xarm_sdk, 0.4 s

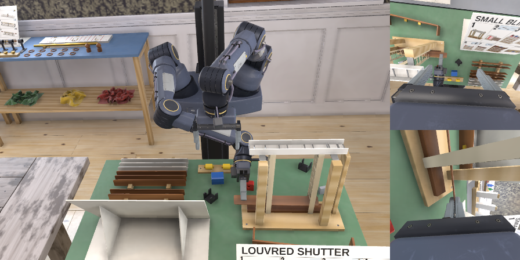R 585 130 69, 87 -1 -48, 48 0 87, 2. L 635 43 358, 0 0 -100, 0 -100 0, 110. Base. Camera 1456 75 1019, -80 -9 -59, -7 100 -7
right.set_servo_cartesian([584.6, 129.9, 69.3, 119.0, 0.2, 89.5])
right.set_gripper_position(14)
left.set_servo_cartesian([635.0, 43.5, 358.0, -179.9, 0.1, 0.0])
left.set_gripper_position(850)
base.move(0.0, 0.0, 0.0)

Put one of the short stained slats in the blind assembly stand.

right.set_servo_cartesian([584.0, 175.2, 68.7, 118.9, 0.0, 89.7])
right.set_gripper_position(0)
left.set_servo_cartesian([635.0, 43.6, 358.0, -180.0, 0.1, 0.0])
base.move(0.0, -0.2, 0.0)
